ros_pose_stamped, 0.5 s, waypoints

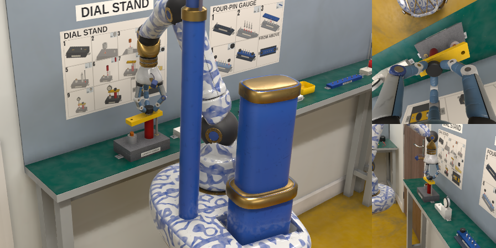R 452 47 154, 0 0 -100, 66 75 0, 29, tips 0 -23 146, 21 10 146, -19 11 146. Base. Camera -1149 717 895, 81 -41 -42, -44 -90 2
pose: {position: {x: 0.4525, y: 0.0466, z: 0.1543}, orientation: {x: -0.355, y: -0.935, z: 0.000, w: 0.001}}
gripper: {position: 0.0294}
thumb: {thumb_x: 0.0000, thumb_y: -0.0227, thumb_z: 0.1459}
index: {index_x: 0.0209, index_y: 0.0105, index_z: 0.1456}
middle: {middle_x: -0.0188, middle_y: 0.0114, middle_z: 0.1459}
base: {forward: 0.0000, left: 0.0000, turn_left: 0.000}

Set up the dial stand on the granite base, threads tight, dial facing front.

pose: {position: {x: 0.4526, y: 0.0471, z: 0.1538}, orientation: {x: -0.810, y: -0.586, z: -0.001, w: 0.004}}
gripper: {position: 0.0145}
thumb: {thumb_x: 0.0000, thumb_y: -0.0103, thumb_z: 0.1407}
index: {index_x: 0.0048, index_y: 0.0034, index_z: 0.1386}
middle: {middle_x: -0.0052, middle_y: 0.0014, middle_z: 0.1389}
